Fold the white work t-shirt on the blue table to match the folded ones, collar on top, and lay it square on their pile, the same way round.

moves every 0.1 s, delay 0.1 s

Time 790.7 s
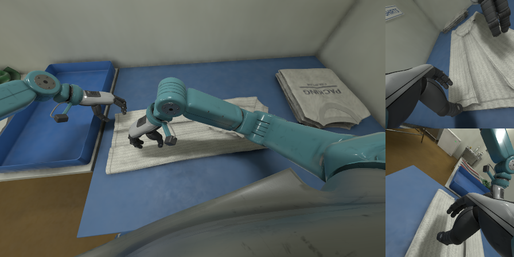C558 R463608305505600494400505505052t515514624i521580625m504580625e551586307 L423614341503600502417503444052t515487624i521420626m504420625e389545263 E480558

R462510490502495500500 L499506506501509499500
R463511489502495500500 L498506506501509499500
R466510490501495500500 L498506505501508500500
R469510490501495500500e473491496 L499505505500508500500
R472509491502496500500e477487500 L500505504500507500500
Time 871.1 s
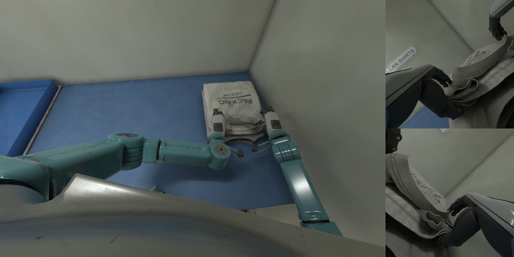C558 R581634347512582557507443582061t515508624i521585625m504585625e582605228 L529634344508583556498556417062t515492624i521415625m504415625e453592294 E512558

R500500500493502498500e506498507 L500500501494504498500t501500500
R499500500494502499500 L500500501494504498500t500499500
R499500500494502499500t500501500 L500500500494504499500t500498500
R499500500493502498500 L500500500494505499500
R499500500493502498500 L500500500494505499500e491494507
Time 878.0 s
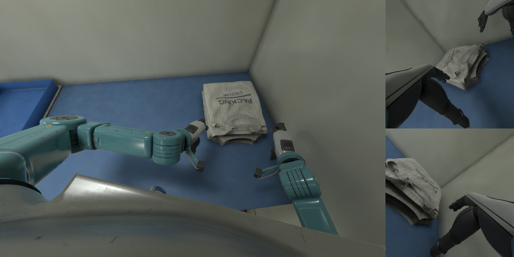C558 R578621313526588539515456589096t515488623i521601626m504606625e582603204 L507619316514598512456517412096t515512623i521395625m504394626e416581301 E512558

R498494499502501500500 L489493500500502502500
R498494499502501500500 L489493500500502501500
R498494499502501500500 L488493500500502501500
R498494499502501500500 L489493500500502501500
R498495499502501499500 L490493501500502501500
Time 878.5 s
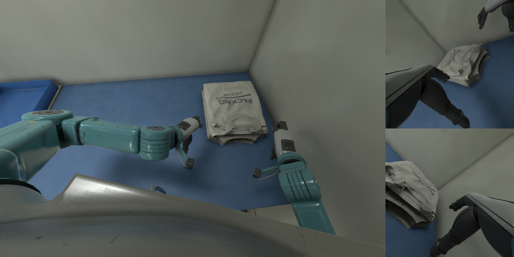C558 R577618313527587542516453587096t515488623i521601626m504606625e580603203 L500615316512599511452515414096t515512623i521395625m504394626e410576302 E512558

R498495500502500499500 L490494501500502501500
R499496500502500500500 L492496500499501501500
R500497500 L495497500
R500499500 L498498500
hold
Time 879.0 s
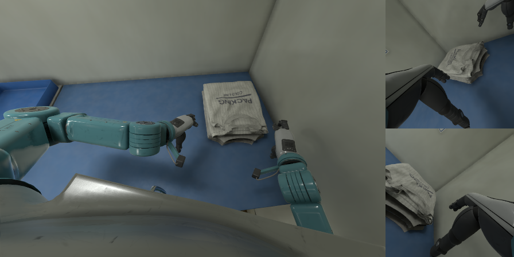C558 R576615313528585545516450585096t515488623i521601626m504606625e579603202 L496613316511599510450514415096t515512623i521395625m504394626e405573301 E512558

hold
hold
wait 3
B493500500
B480500500
B466500500
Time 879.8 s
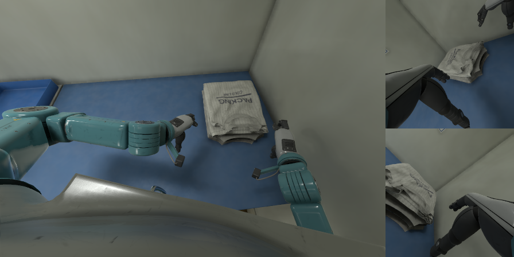C558 R576616312527585544516451585096t515488623i521602626m504606625e579603202 L496613316510599510450514415096t515512623i521395625m504394626e405572301 E512558

R499498496 L499499496501501500500 B454500500
B447500500
B446500500
B450500500
L500500501 B460500500
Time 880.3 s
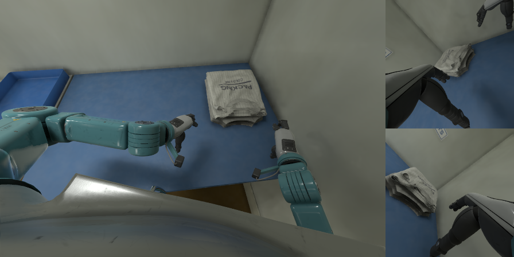C558 R576615313528585545516450585096t515488623i521602626m504606625e580603205 L496613316510599510449514415096t515512623i521395625m504394626e406572304 E512558

B473500500
B489500500
hold
hold
hold
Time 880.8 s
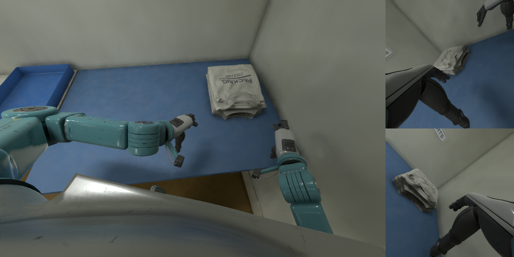C558 R576615312528585545516450585096t515488623i521602625m504606625e579603202 L496613316510599510449514415096t515512623i521395625m504394626e405572301 E512558

hold
hold
hold
hold
hold
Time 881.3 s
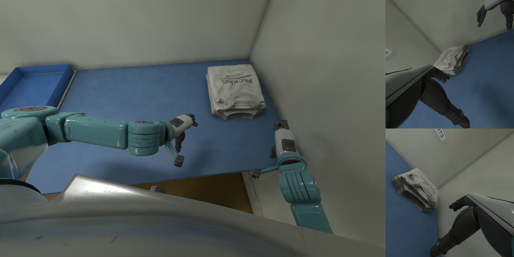C558 R576615312528585545516450585096t515488623i521602625m504606625e579603202 L496613316510599510449514415096t515512623i521395625m504394626e405572301 E512558

hold
hold
hold
hold
hold
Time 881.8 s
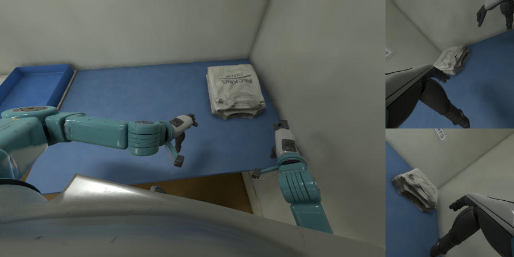C558 R576615313528585545516450585096t515488623i521602625m504606625e579603202 L496613316510599510449514415096t515512623i521395625m504394626e405572301 E512558

hold
hold
hold
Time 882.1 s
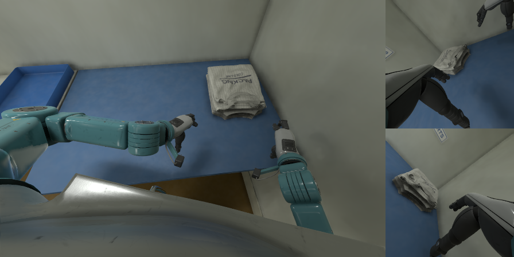C558 R576615313528585545516450585096t515488623i521602625m504606625e579603202 L496613316510599510449514415096t515512623i521395625m504394626e405572301 E512558

hold
hold
hold
hold
hold
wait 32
done
